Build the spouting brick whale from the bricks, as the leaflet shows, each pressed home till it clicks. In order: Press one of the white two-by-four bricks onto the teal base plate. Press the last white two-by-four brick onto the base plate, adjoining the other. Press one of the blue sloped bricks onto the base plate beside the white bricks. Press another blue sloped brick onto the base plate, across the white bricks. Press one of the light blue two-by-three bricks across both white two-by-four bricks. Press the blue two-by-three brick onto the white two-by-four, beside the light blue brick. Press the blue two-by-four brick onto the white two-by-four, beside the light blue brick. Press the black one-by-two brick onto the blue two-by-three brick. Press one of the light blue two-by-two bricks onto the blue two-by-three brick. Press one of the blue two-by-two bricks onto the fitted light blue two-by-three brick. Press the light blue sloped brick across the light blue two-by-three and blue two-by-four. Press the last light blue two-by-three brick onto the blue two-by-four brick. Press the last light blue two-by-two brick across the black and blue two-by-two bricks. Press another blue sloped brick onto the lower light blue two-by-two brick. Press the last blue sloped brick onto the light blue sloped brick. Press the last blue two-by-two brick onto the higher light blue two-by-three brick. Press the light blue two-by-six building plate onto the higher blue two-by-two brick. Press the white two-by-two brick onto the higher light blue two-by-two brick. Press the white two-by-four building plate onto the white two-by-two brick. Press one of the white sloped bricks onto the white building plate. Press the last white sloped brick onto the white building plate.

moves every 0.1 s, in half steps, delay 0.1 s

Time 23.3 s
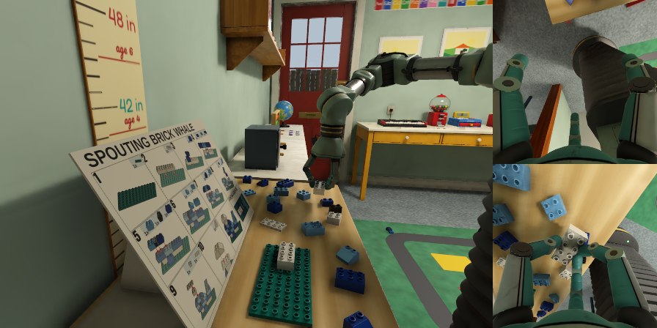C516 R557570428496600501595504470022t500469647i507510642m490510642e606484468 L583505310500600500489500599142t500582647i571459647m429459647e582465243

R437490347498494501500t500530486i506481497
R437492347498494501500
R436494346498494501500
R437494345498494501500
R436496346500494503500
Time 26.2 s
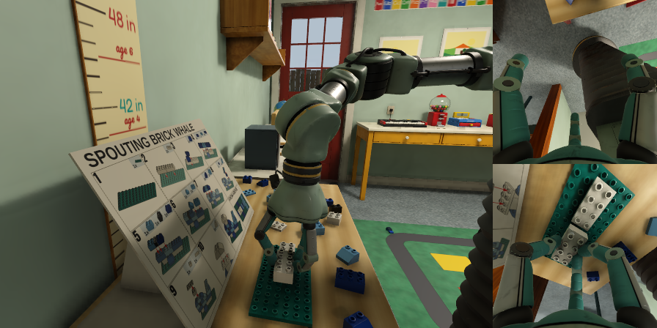C516 R521574347495600499598505481022t500469647i507510642m490510642e567494399 L583505310500600500489500599142t500582647i571459647m429459647e582465243

R504520505
R504514505
R503510503
R503508503
R501506502
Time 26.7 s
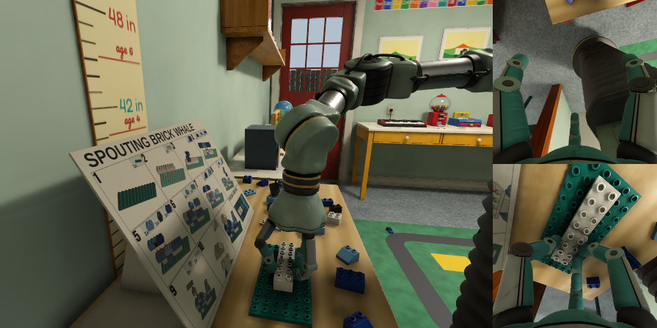C516 R521578348495600499598505481022t500469647i507510642m490510642e567496399 L583505310500600500489500599142t500582647i571459647m429459647e582465243

hold
R503500500
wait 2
R503502500
R503506503
R503508503
R503510503
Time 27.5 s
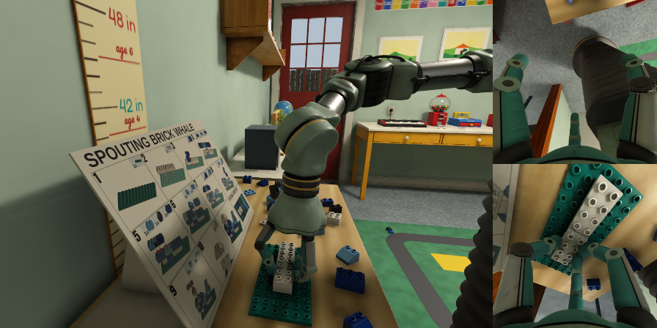C516 R521579348495600499598505481022t500469647i507510642m490510642e567497399 L584505310500600500489500599142t500582647i571459647m429459647e582465243

R501514502
R501516502
R501518502
R503520503m494482498
R503524503t500527489i489487490m511489491
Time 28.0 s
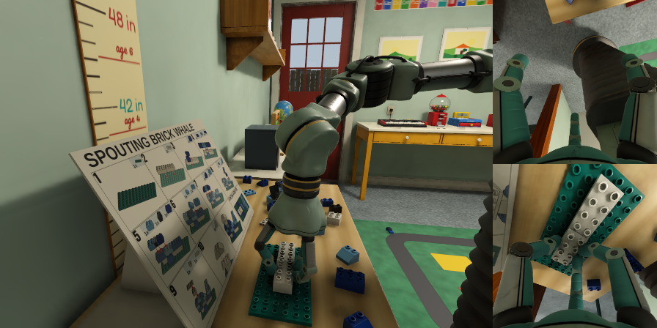C516 R521579348494600499598505481022t500469646i507511641m490510641e567497399 L584505310500600500489500599142t500582647i571459647m429459647e582465243

R503526503
hold
R506520501
Ri492486493m509487493
hold
hold
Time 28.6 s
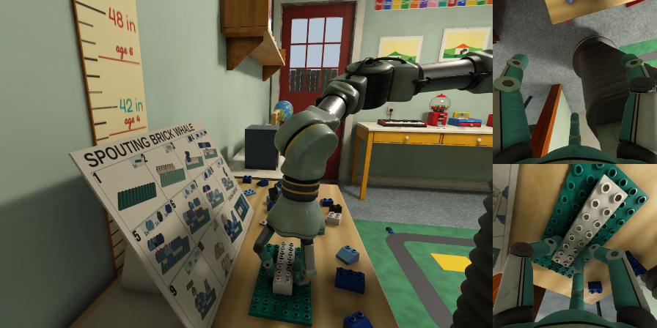C516 R520580348494600499598506481022t500471646i505513640m493512640e567498399 L584505310500600500489500599142t500582647i571459647m429459647e582465243

R507520502504500505500
R508522501505500512500
hold
hold
hold
